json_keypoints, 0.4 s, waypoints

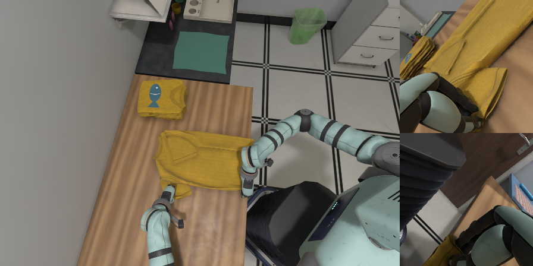R 334 78 13, 0 0 -100, -61 79 0, 9, tips 12 21 105, 18 43 105, 3 42 105. L 533 303 14, 0 0 -100, -61 79 0, 5, tips 12 -28 105, 18 -45 106, 4 -46 106. Base. Camera 404 269 901, 25 -25 -93, -71 -71 0
{"right": {"points": [334.1, 78.3, 133.4, 343.2, 66.6, 13.5, 325.7, 89.3, 13.3], "thumb": [12.2, 21.0, 104.9], "index": [17.6, 42.7, 105.1], "middle": [3.3, 41.9, 105.1]}, "left": {"points": [532.4, 303.0, 134.1, 525.0, 313.2, 14.1, 540.1, 293.5, 14.1], "thumb": [12.3, -28.2, 105.1], "index": [17.9, -45.3, 106.2], "middle": [3.7, -46.1, 105.5]}, "base": [0.0, 0.0, 0.000]}

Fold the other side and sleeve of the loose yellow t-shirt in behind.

{"right": {"points": [334.9, 77.9, 130.6, 340.8, 69.9, 10.6, 328.5, 85.8, 10.6], "thumb": [14.2, 42.9, 98.0], "index": [16.2, 30.4, 100.5], "middle": [4.2, 34.2, 102.1]}, "left": {"points": [531.7, 302.8, 130.4, 526.3, 311.5, 10.4, 538.5, 295.6, 10.4], "thumb": [12.5, -32.2, 104.9], "index": [17.9, -38.6, 104.1], "middle": [3.7, -39.2, 105.5]}, "base": [-0.4, -0.3, 0.000]}
